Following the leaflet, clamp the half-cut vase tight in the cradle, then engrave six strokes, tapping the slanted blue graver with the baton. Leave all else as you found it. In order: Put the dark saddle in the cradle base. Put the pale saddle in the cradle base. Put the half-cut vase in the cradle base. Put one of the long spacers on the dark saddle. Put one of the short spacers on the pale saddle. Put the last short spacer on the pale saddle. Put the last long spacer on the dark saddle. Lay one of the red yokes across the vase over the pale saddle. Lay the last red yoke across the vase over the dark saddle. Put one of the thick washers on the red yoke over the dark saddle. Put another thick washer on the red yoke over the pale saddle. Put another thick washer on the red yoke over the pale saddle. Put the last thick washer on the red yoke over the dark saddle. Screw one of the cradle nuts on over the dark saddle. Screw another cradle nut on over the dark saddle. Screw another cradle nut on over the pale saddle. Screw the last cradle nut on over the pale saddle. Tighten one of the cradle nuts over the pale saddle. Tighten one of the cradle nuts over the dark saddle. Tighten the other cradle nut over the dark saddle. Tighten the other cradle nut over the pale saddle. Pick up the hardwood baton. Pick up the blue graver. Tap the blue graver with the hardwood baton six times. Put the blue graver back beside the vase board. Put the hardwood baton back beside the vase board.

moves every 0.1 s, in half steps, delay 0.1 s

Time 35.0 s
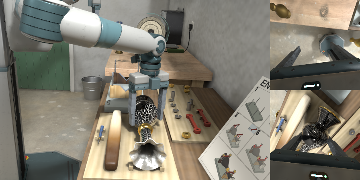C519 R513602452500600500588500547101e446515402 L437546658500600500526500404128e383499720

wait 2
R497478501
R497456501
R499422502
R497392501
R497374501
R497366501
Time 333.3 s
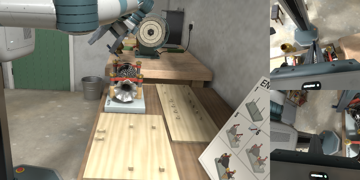C519 R452546520438565544570571494000e462510412 L472561553447584505509500600009e470506626

hold
L499478497501494496500
R497498495501498498540 L498458499502488492500
R497500476502490492540 L493436515504478487500
R498504455502478486540 L482432536506472483500
R497506438504470480540 L471450568506468481500e433470581
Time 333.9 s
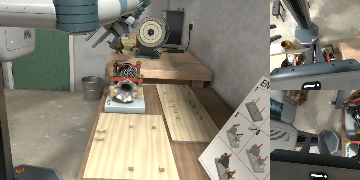C519 R452547516438567540574568500054e461510411 L471551556454589500495498600009e466501631

R498506428505464478530 L460478596506470483500e412486602
R500508424506460477500 L452498613506470483500
R500508422506458477500 L451506617506470483500
R500508422504460476500 L451506617508470484500
R501506420504460476500 L451506617508472484500
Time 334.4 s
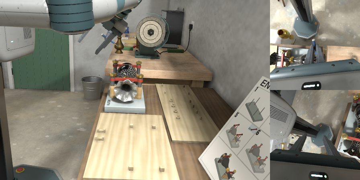C519 R453549500441577526581553525070e459509406 L461551581467594494472496596009e443501654

R501508420504460476500 L451504617508472484500
R501510420506458477500 L451506619508472484500
R500510422506458477500e484492472 L451506619508472484500
R502512423506460477500 L451506619508472484500e354536555
R504514423504460476500 L451506617508472484500
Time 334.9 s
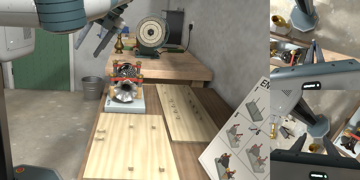C519 R453551483450586513577537552070e455508398 L451553607481598493452497588009e412509671

R504514423504460476500e477488461 L454504613508472484500
R504518423504460476500e472480457 L458506604507474485500
R504520423506460477500e469486454 L464504589506478487500
R504524423506460477500e464484450 L471502568506484489500
R504528423506460477500e459482446 L480500548504488493500
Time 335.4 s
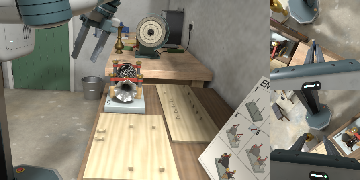C519 R454555469462593504565523572070e448505388 L444554626491599493438500579009e384516676

R506530424504460476500e457486446 L487498527
R506530424504460476500e455498445
R505530426506460477500
R505530426506460477500 L498498499501500498500
R505530426506460477500
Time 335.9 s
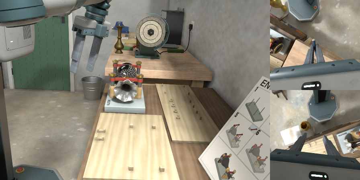C519 R456563451481598499541509591070e438505375 L443555630493600494436500577009e380517676

R505530428504460476500
R505530428504460476500
R505528432504462476500
R505522441504468480500
R502518454503476484500
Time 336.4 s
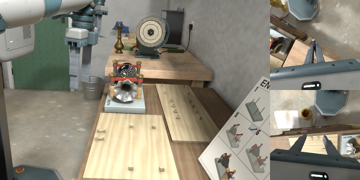C519 R457568438496600499517501599070e423511363 L443554630494600494436500577009e380518676

R501510471501486490500
hold
R499500496500498500500
hold
hold
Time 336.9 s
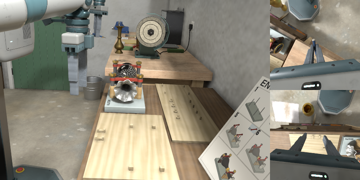C519 R458570435500600500511500599070e419512360 L443555630493600494436500577009e380518676

hold
B496500500
B485500500
B470500500
B456500500
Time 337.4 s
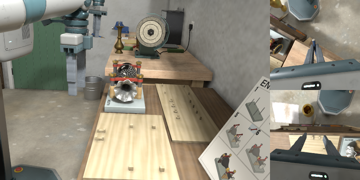C519 R453570435499600500511500599070e413512361 L438555631493600495436499577009e374518677

B447500499
B444500499
B448500500
B457500500
B469500500
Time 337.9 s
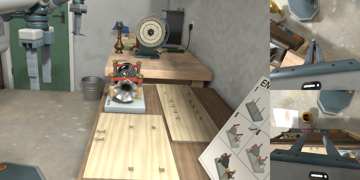C519 R424569440500600500511500599070e386512365 L409554635494600494436501577009e347518681

B484500500
hold
hold
hold
hold
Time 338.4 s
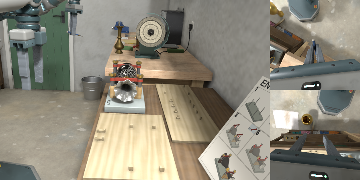C519 R421570440500600500511500599070e382512366 L407555635493600495436500577009e344517682

hold
hold
hold
hold
B500502501
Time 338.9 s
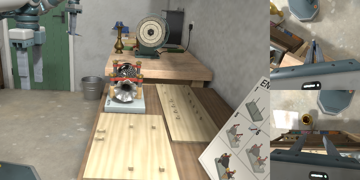C519 R421570440500600500511500599070e382512366 L406555635493600495436500577009e343518682

B500510505
L496498501 B500524511
B500539517
B500550522
B500556525
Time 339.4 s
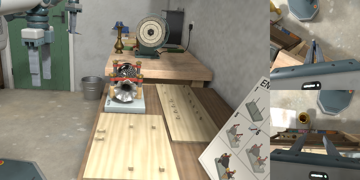C519 R426570460500600500506500600070e391512384 L402554654494600495432500574009e337518698

B500558526
B499556525
B499549522
B500538517
B500524511
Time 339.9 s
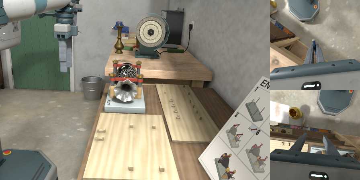C519 R434569498500600499498501600070e405512418 L393555690494600493426501568009e325518727

hold
hold
hold
hold
hold
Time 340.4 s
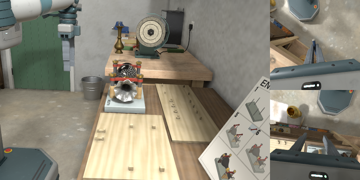C519 R435570499500600500497500600070e406512421 L392554691494600494426500567009e324518729

hold
hold
hold
hold
R499500497 L499500497
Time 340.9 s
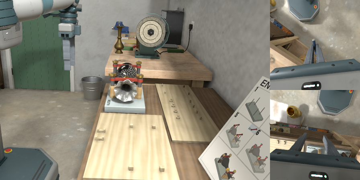C519 R435570501500600500497500600070e406512421 L392554692494600494426500567009e324518729

R498506499e502508501 L498506499e502506501
R498514499e502516501 L498512499e502514501
R498522499e502526501 L498520499e504524501
R498530499e502532501 L499528497e504532501
R498538499e502542501 L499538497e504542501
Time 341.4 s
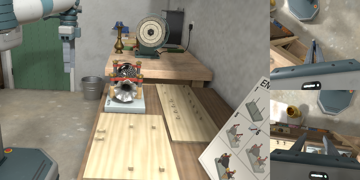C519 R435574501500600500497500600070e407516421 L392559692494600494426500567009e324521729

R498546499e500548500 L498546499e504548501
R499556497e500556500 L496554499e502554501
R497562497e500562500 L496560499e500556500
R497568497e500566500 L497566497e498558499
R498562499e500560500 L499562497e500556500
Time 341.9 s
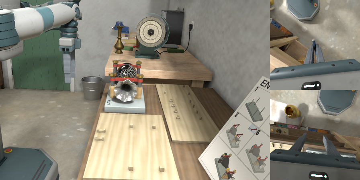C519 R434587501500600500497500600070e406528421 L392572692494600494426500567009e323533729

R498556499e502556501 L499556497e500552500
R498548499e502550501 L498546499e502548501
R498548499e500552500 L498546499e502550501
R499550497e500552500 L498548499e502550501
R499550497e500550500 L499548497e504550501
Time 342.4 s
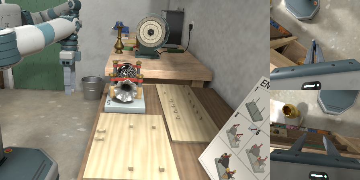C519 R435598501500600500497500600070e406539421 L392582692494600494426500567009e323544729

R499552497e500552500 L499550497e504552501
R498552499e502556501 L499552497e504554501
R498554499e502558501 L498554499e502556501
R498556499e502558501 L498556499e502556501
R498558499e502558501 L498556499e502558501
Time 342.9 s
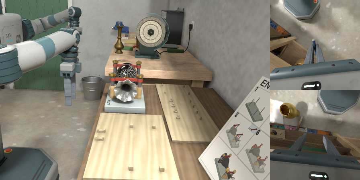C519 R435609501500600500497500600070e406551421 L392594692494600494426500567009e323556729

R498558499e500560500 L499556497e502558501
R499550497e502554501 L499550497e504554501
R499550497e500554500 L498550499e502552501
R499552497e500556500 L498552499e502554501
R498558499e502558501 L498554499e502556501
